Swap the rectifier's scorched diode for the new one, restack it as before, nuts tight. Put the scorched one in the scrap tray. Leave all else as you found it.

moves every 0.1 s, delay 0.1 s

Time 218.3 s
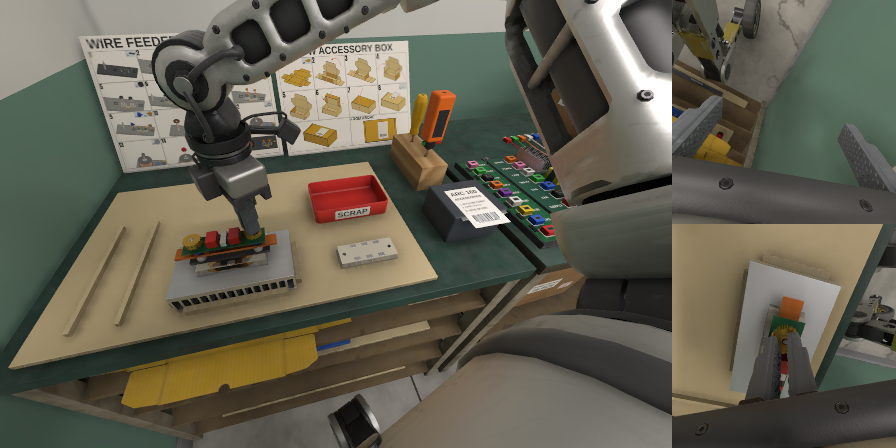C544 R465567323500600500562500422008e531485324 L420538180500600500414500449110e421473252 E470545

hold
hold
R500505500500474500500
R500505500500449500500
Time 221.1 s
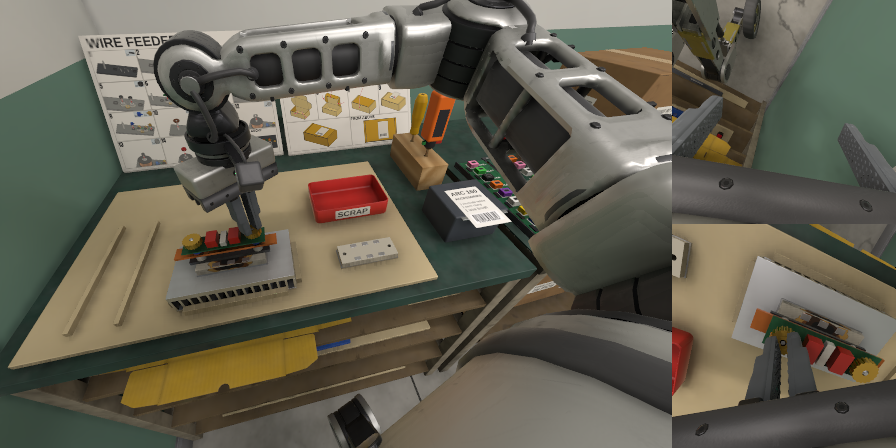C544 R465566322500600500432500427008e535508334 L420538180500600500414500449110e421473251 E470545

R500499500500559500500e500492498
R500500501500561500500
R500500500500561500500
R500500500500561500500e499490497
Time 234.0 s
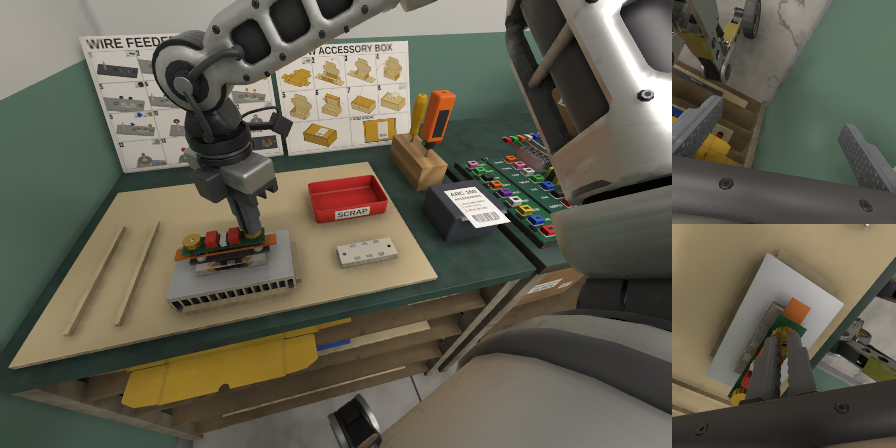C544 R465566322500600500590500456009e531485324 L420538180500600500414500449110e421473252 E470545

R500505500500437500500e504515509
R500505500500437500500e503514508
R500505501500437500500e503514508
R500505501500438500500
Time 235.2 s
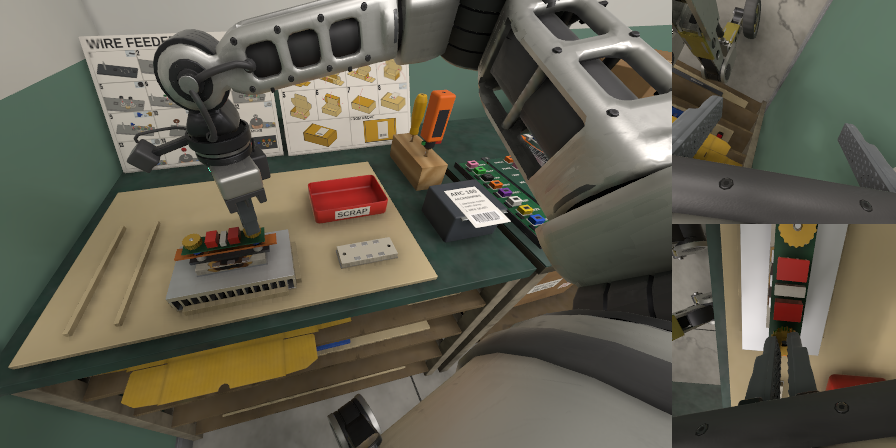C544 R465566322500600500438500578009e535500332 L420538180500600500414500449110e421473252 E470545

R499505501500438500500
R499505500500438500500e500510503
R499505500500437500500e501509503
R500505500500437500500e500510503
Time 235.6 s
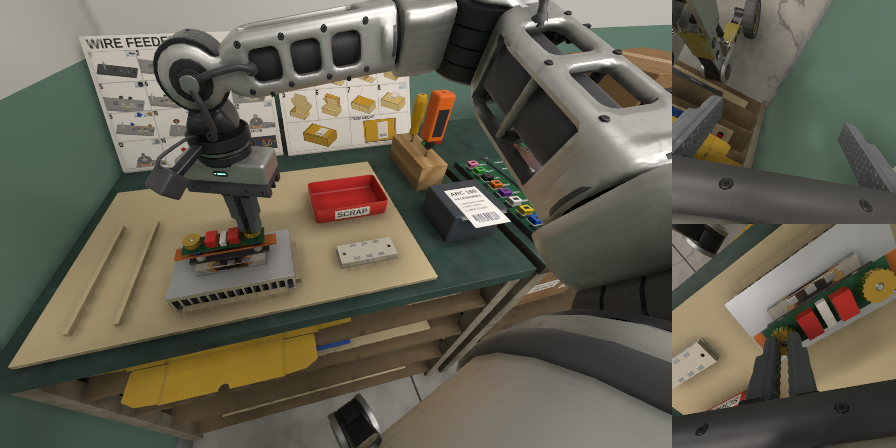C544 R465566323500600500401500490009e535505334 L420538180500600500414500449110e421473252 E470545

R500505500500437500500e500511503
R500504500500442500500e500509502
R500501500499463500500e500504501
R500498500500488500500
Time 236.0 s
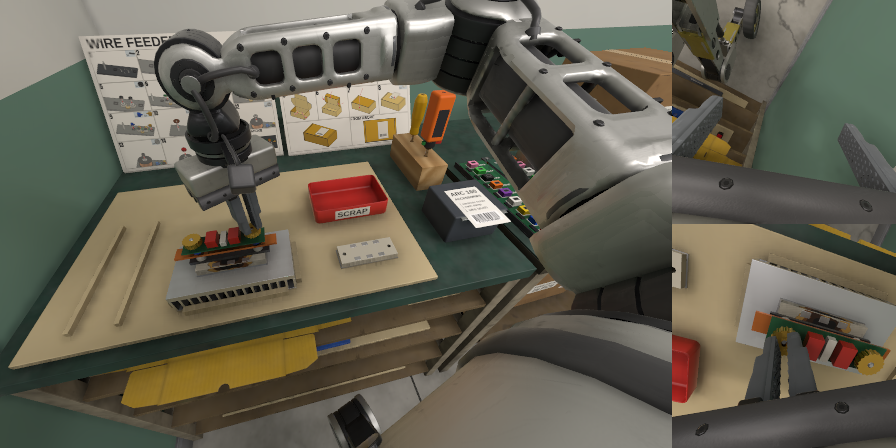C544 R465566322500600500434500425009e536507334 L420538180500600500414500449110e421473252 E470545

R499497500500517500500
R500498500500539500500
R500499501500548500500
R500500501500550500500
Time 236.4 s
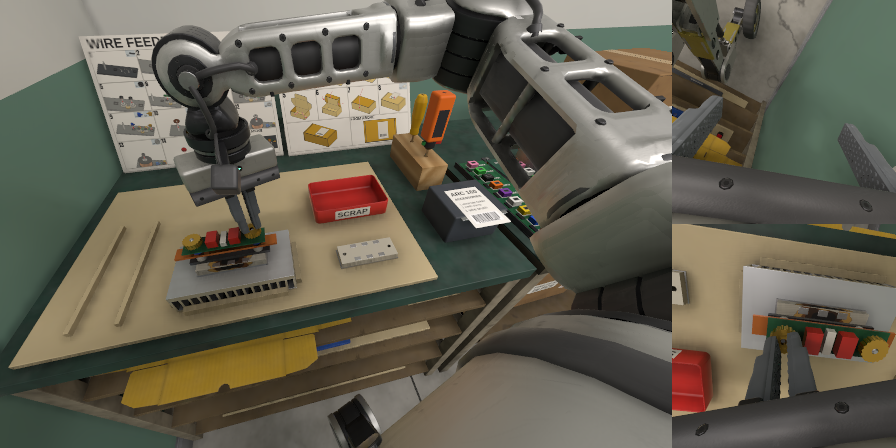C544 R465565322500600500408500460008e536506334 L420538180500600500414500449110e421473251 E470545

R500500500500551500500e500490497
R500500500500551500500
R500500500500550500500
R500500500500550500500
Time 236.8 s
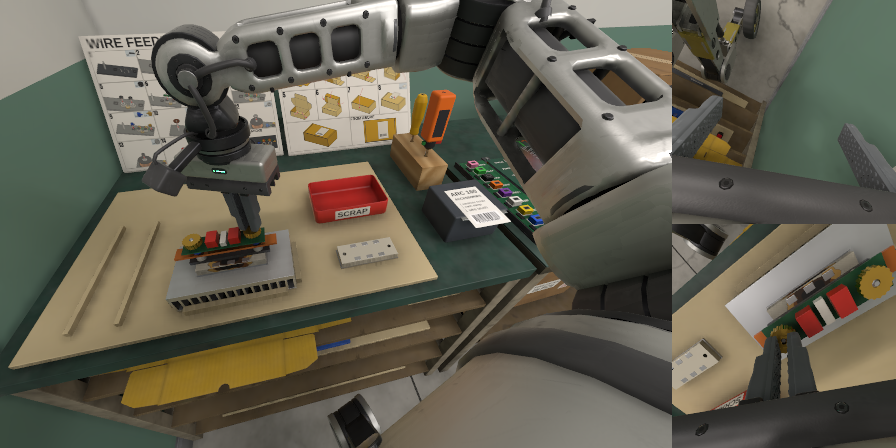C544 R465565323500600500405500533008e535502333 L420538180500600500414500449110e421473252 E470545

R500500500500551500500
R500500500500551500525
R500500500500555500500e499489496
R500500500500559500500
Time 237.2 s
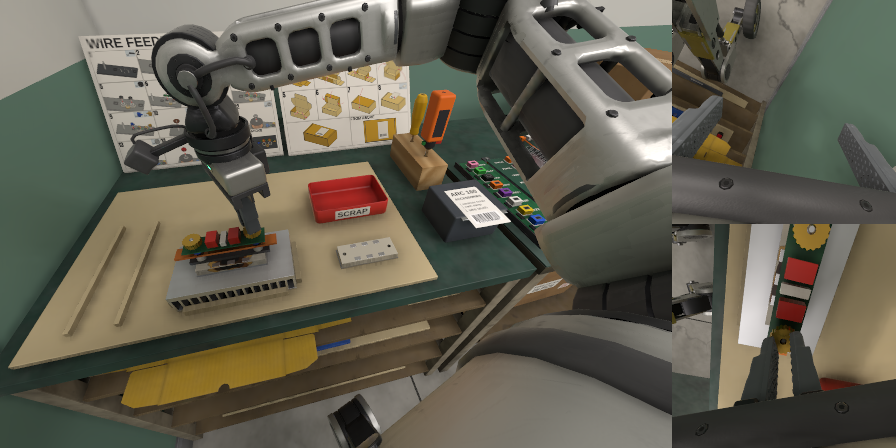C544 R465565322500600500455500589033e535499332 L420538180500600500414500449110e421473251 E470545

R500500500500560500500
R500501500500557500500
R500500500500536500500
R500500500500514500500
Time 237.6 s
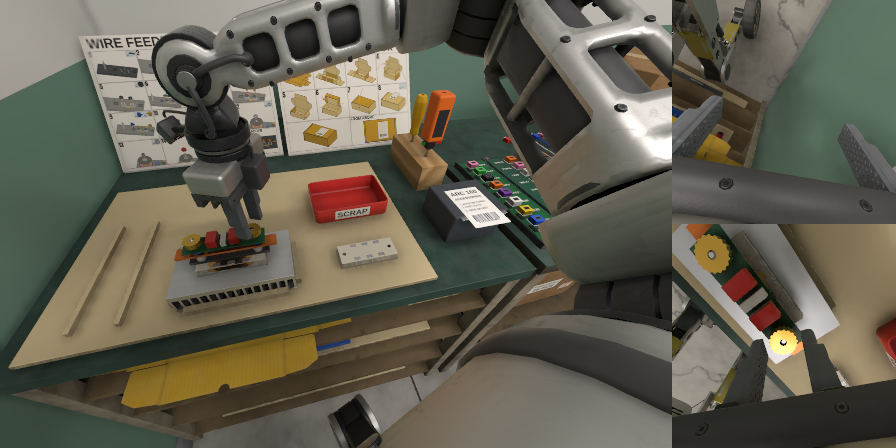C544 R465566322500600500525500597033e535496330 L420538180500600500414500449110e421473251 E470545

hold
R500500500
Re499497498
R500504500
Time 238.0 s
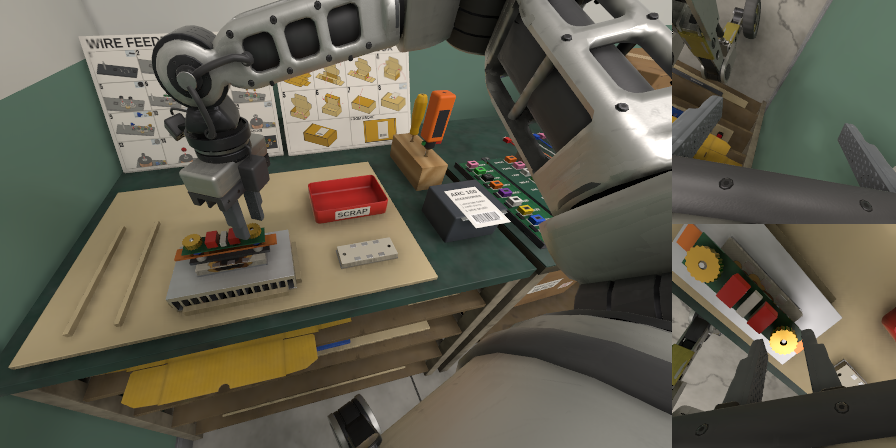C544 R465565322500600500530500595033e535496330 L420538180500600500414500449110e421473251 E470545

R500508500
R500509499
R500505500500499500467
R500502500
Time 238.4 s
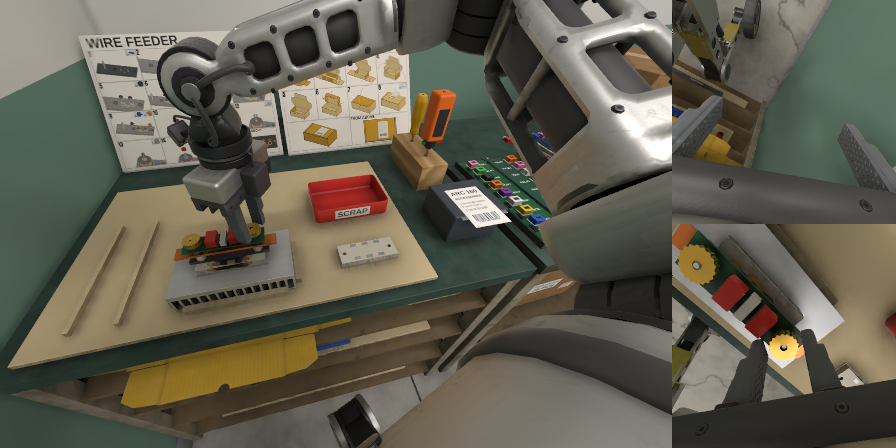C544 R465568322500600500529500596032e534496330 L420538180500600500414500449110e421473252 E470545

R500501500500500500500
hold
R500501500500497500500
R500500500500481500500
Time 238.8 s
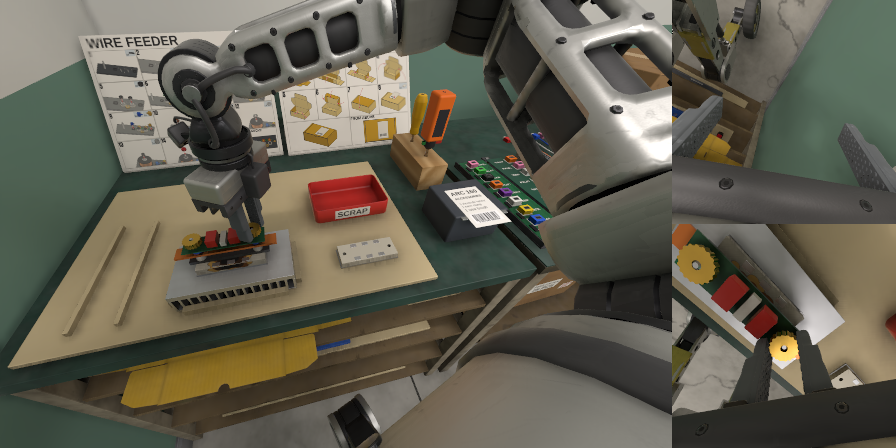C544 R465568322500600500529500596025e534496330 L420538180500600500414500449110e421473252 E470545

R500500500500463500500
R500499500500454500500
R500498500500453500500e501504502
R500498500500453500500
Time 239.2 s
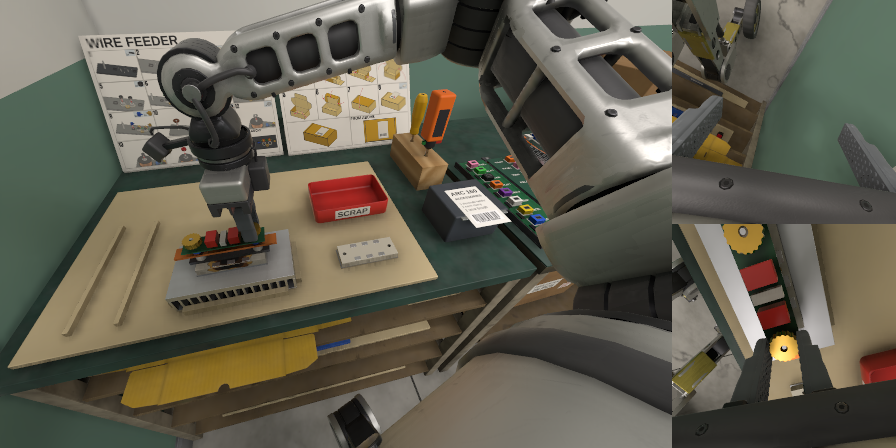C544 R465568322500600500468500595025e535499332 L420538180500600500414500449110e421473251 E470545

R500498500500456500500
R500500500500472500500
hold
R500500500
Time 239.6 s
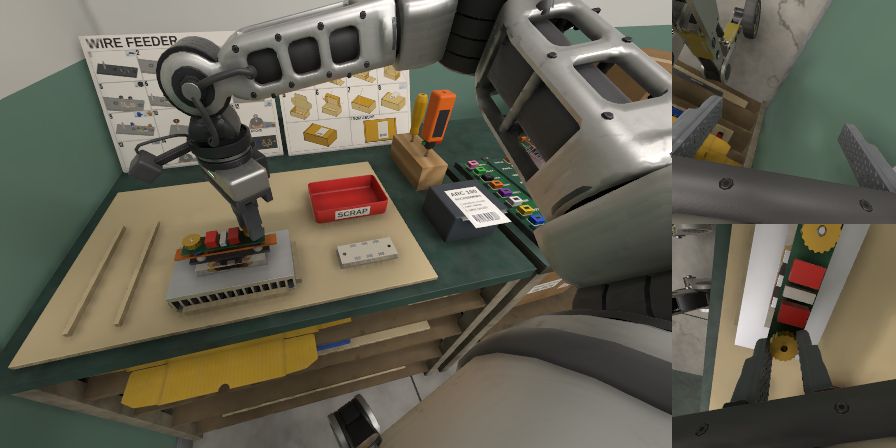C544 R465568322500600500432500573025e535501332 L420538180500600500414500449110e421473251 E470545

R500500500500500500500
hold
R500499500
R500493500
R501487502500501500500
R505484509500505500500
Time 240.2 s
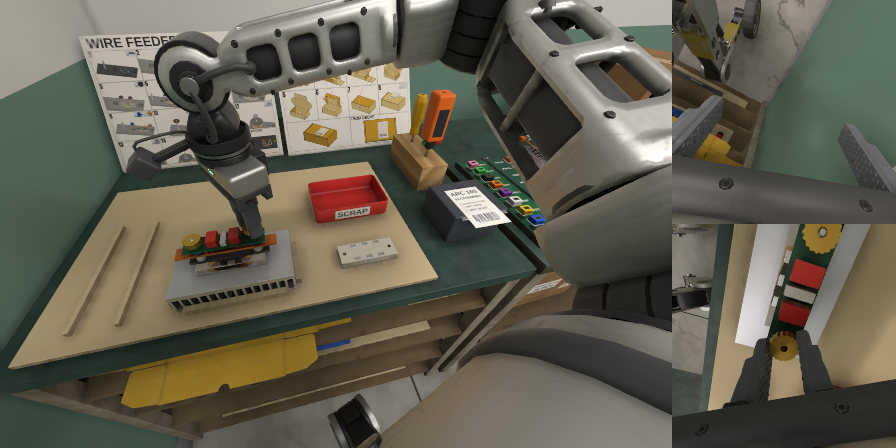C544 R465565323500600500432500573025e536500332 L420538180500600500414500449110e421473252 E470545

R509484519500509500500
R515490532500516500500
R521497542500521500500
R524504547500523500500
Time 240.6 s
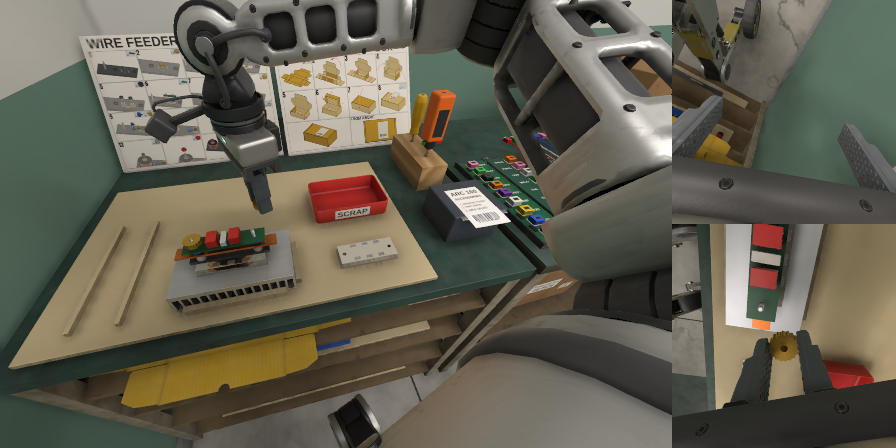C544 R470561333500600500446500584025e540499332 L420538180500600500414500449110e421473252 E470545

R524511546500523500500e518506502
R519524538501519500500
R513536527501513500500
R507547514500507499500
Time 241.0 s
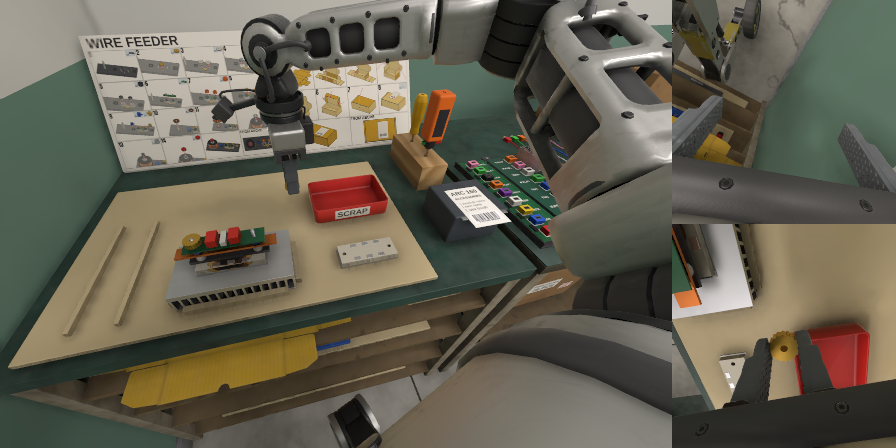C544 R479570351500600500475500597025e548505334 L420538180500600500414500449110e421473251 E470545

R503551506
R500546501
R500536499501500501500
R500524499
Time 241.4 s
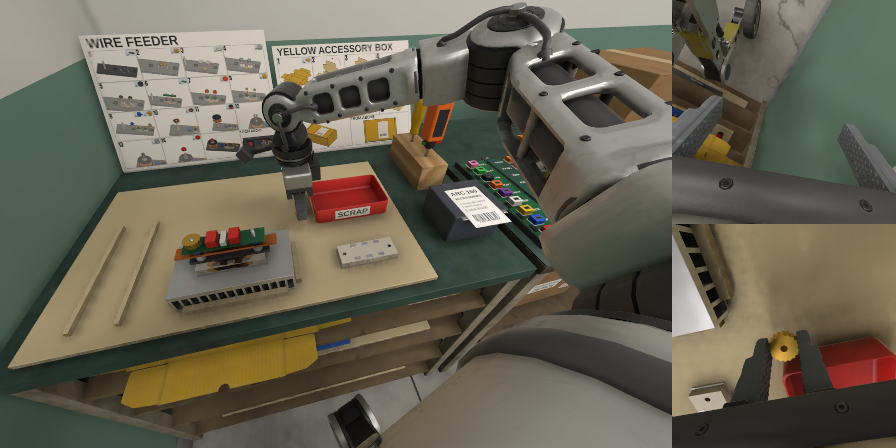C544 R480589353500600500477500597025e547514336 L420538180500600500414500449110e421473251 E470545

R500515500
hold
R500502500
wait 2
R500501500500500500511
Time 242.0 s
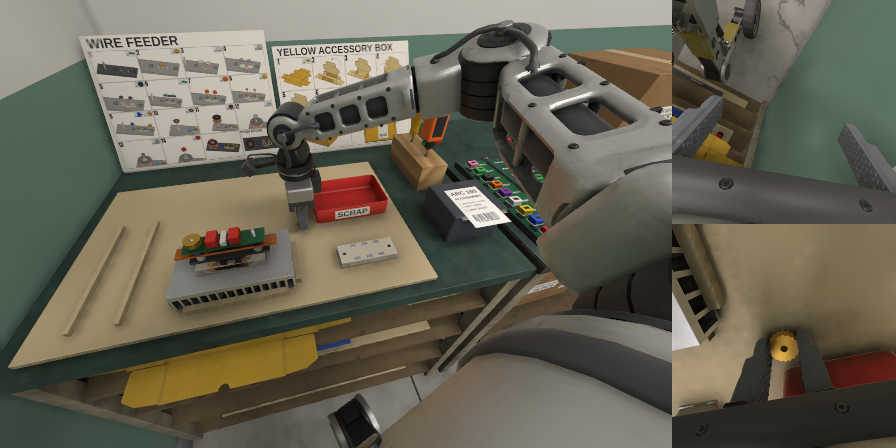C544 R480593353500600500477500597025e546515336 L420538180500600500414500449110e421473252 E470545

hold
hold
hold
R500496500
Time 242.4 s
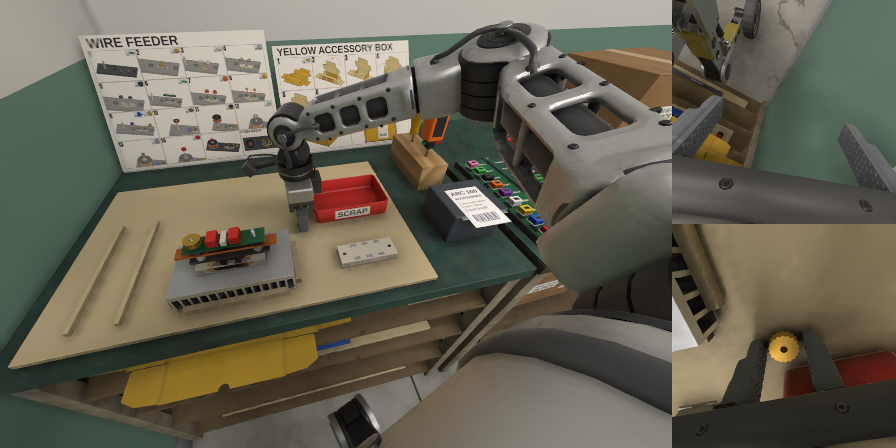C544 R480593353500600500477500597036e546515336 L420538180500600500414500449110e421473252 E470545

R500490500
R500479500e501486498
R500466500e503482497
R499455499e504480496
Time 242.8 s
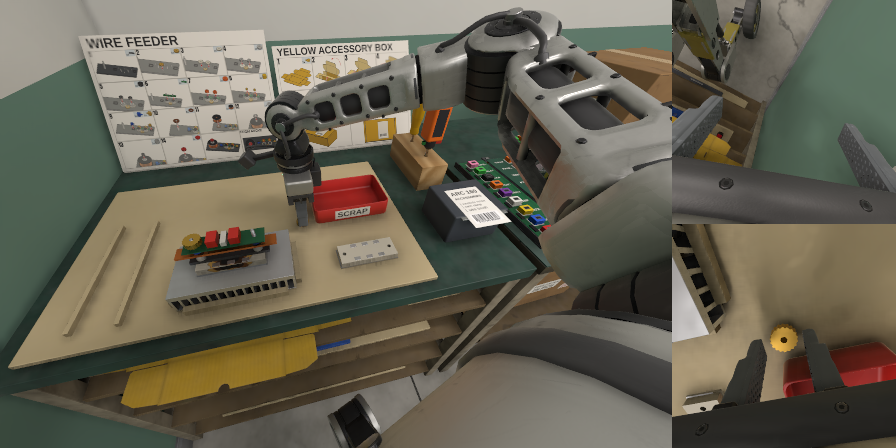C544 R480585353500600500477499597036e547511336 L420538180500600500414500449110e421473251 E470545

R498449497499501500500e503479495
R492451492500504500497e496477494
R482459484500507499500
R472472474500511499500
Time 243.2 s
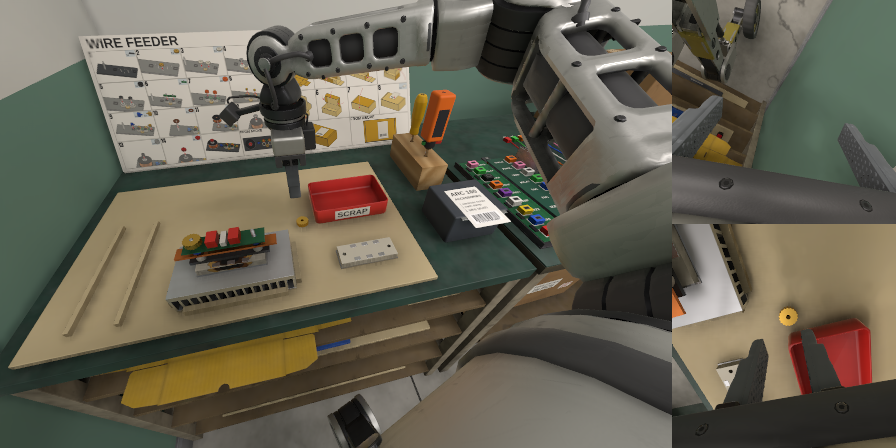C544 R476565349500600500483500599033e546502333 L420538180500600500414500449110e421473252 E470545

R465485467500514500500
R462495463500515500500
R460499462500516500500
R459500463500516500500
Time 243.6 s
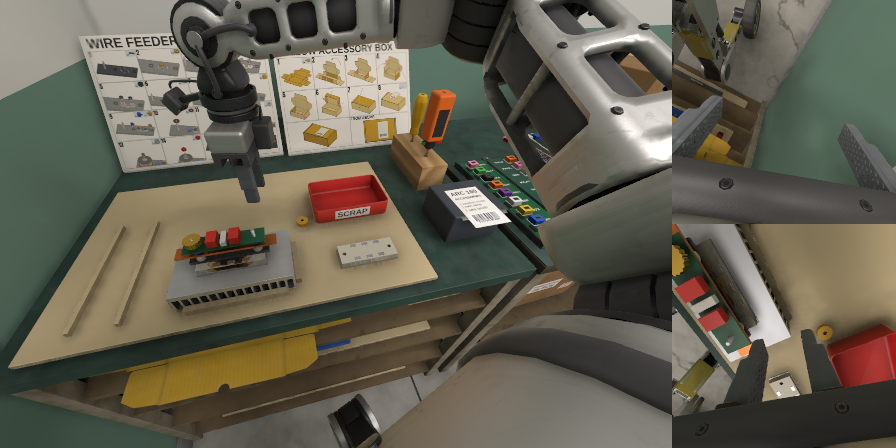C544 R460561334500600500505500600033e531498330 L420538180500600500414500449110e421473252 E470545

R460500463500516501500e460493486
R464503466499515501500
R471505472500512500500
R480509481500508500500
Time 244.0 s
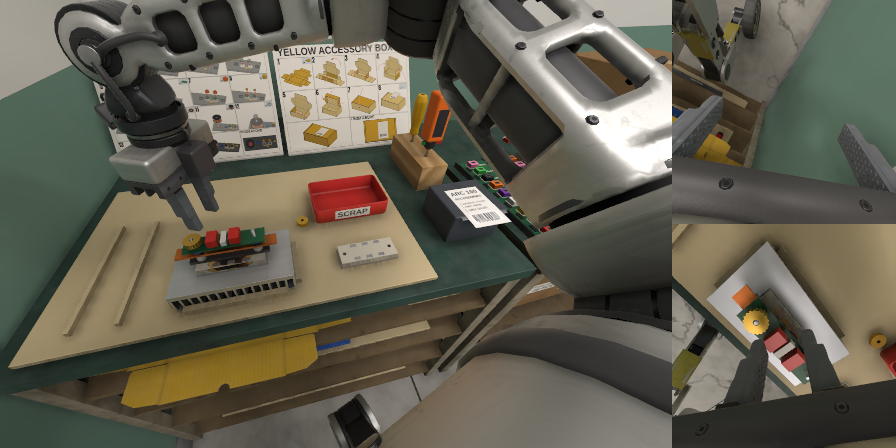C544 R446561321500600500524500597033e519496326 L420538180500600500414500449110e421473252 E470545

R489512490500504501500
R496511497
R500506500
R500501500500500500500
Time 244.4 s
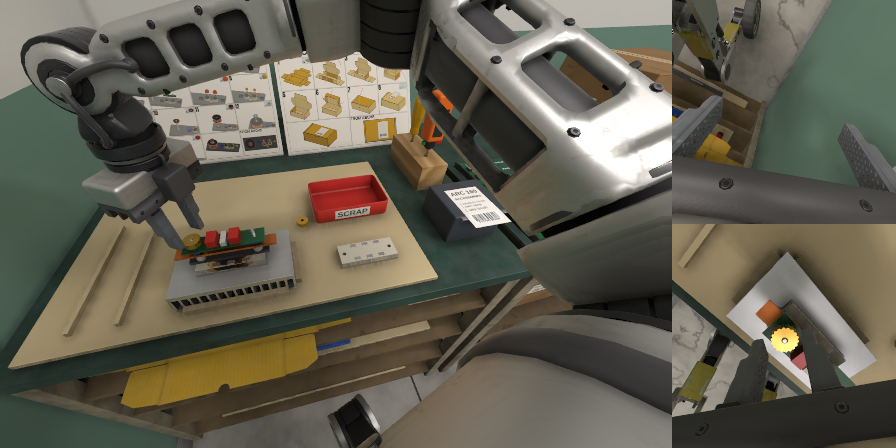C544 R442565317500600500529500596033e513498324 L420538180500600500414500449110e421473251 E470545

hold
hold
R501503501
R501507501
R500509500
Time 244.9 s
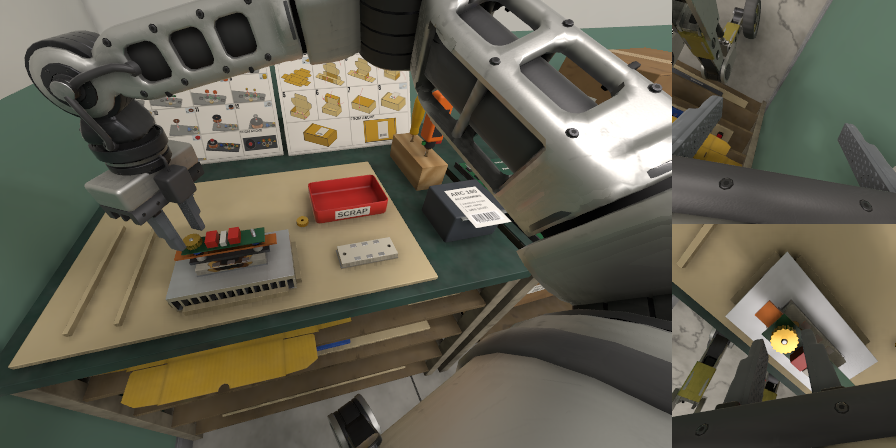C544 R442566317500600500529500596033e513498324 L420538180500600500414500449110e421473252 E470545

R500508500
R500507500
R500505500500500500467
R500502500
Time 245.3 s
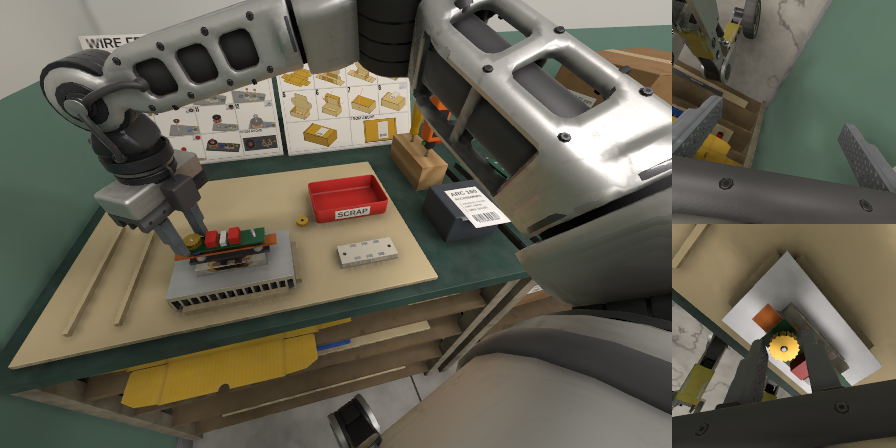C544 R442570317500600500529500596033e512499324 L420538180500600500414500449110e421473251 E470545

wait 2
R500501500
R500506500
R500510500500497500500
R500512500500481500500
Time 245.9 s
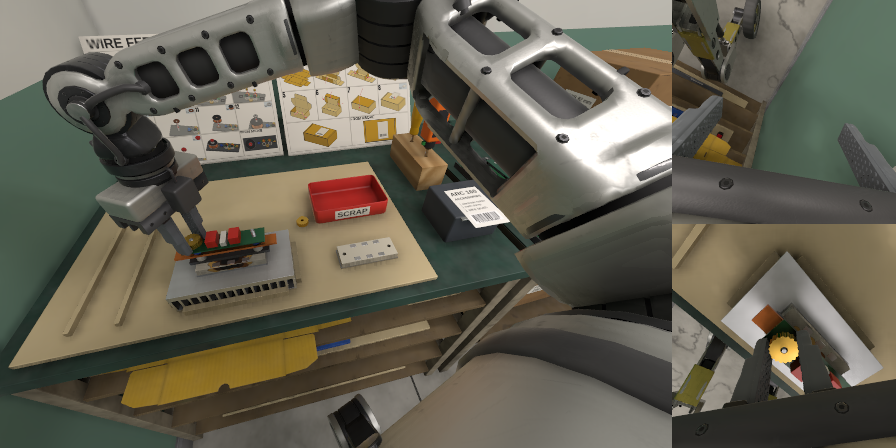C544 R442570317500600500529500596025e512500325 L420538180500600500414500449110e421473252 E470545

R500512500500462499500
R500510500500453499500
R501510500500452499500
R500510500500452499500e500509503
